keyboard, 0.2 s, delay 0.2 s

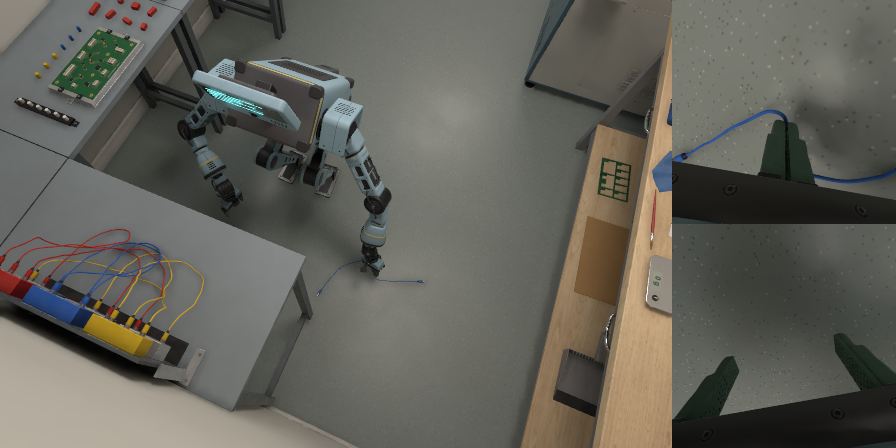R -533 2023 940, -1 100 0, 56 1 83, 100. L 192 2121 611, 21 91 -37, -68 40 61, 1. Base. Camera 2174, 0 92 38, 100 0 0

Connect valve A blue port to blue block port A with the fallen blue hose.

L> z39
